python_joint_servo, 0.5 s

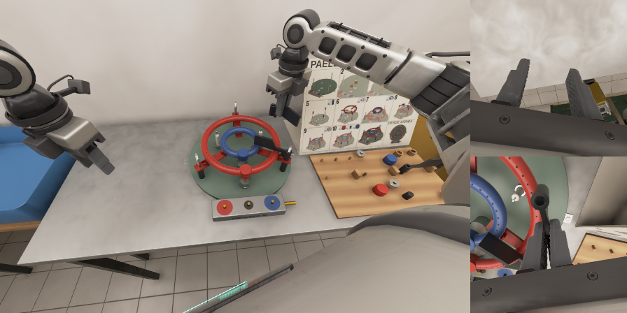R joints 70 57 -65 93 80 -99 21, 468 -323 1006, -1 0 -100, 20 -98 0, 6. L joints 80 42 -74 107 85 -100 22, 428 164 1031, 1 0 -100, -66 -75 0, 45. Torso joints 473. Base. Head -22 52. Camera 110 -28 1340, 58 -23 -78, -37 -93 0
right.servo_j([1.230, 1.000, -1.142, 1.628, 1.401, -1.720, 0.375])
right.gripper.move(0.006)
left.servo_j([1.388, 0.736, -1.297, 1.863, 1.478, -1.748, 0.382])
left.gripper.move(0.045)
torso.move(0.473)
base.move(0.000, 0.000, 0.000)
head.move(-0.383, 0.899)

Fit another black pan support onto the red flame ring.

right.servo_j([1.360, 0.558, -1.156, 1.170, 1.287, -1.774, 0.765])
right.gripper.move(0.000)
left.servo_j([1.388, 0.737, -1.297, 1.865, 1.479, -1.748, 0.382])
